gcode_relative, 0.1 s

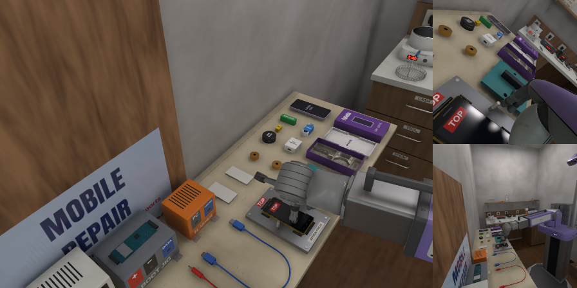R 595 -174 934, 1 1 -100, -25 -97 -1, 63, tips 14 8 122, 24 86 123, 6 86 123, -9 32 78, -18 32 70. Base. Camera 539 393 1618, 35 -68 -65, -91 -42 -5

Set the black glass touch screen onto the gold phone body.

G91 G1 X-0.9 Y1.7 Z-0.1 A0.0 B0.0 C0.0 S61.3
